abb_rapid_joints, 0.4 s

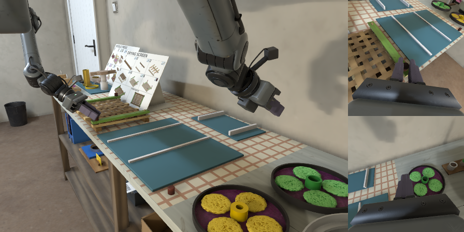R joints 89 69 -123 106 -3 -37 -74, 599 -395 210, 82 -7 -57, -8 -100 0, 0. L joints 34 71 -119 122 41 -11 -140, 279 206 72, 64 -53 -56, -63 -77 1, 18. Torso joints 512. Base. Camera 50 -813 418, 48 81 -33, 86 -50 0
T_ROB_R: MoveAbsJ [88.8,69.1,-123.5,106.4,-3.5,-37.4,-74.0], vmax, fine, tool0;
T_ROB_R: g_MoveTo 0.0;
T_ROB_L: MoveAbsJ [34.1,71.2,-118.7,122.2,41.0,-10.9,-140.2], vmax, fine, tool0;
T_ROB_L: g_MoveTo 17.8;
Set_torso [512.5];
Set_base [0.0,0.0,0.0];

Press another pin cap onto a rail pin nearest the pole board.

T_ROB_R: MoveAbsJ [88.8,69.0,-123.5,106.4,-3.4,-37.4,-74.0], vmax, fine, tool0;
T_ROB_L: MoveAbsJ [33.8,70.7,-118.6,121.6,41.4,-10.8,-140.3], vmax, fine, tool0;
T_ROB_L: g_MoveTo 0.0;
Set_base [0.0,-0.1,0.0];
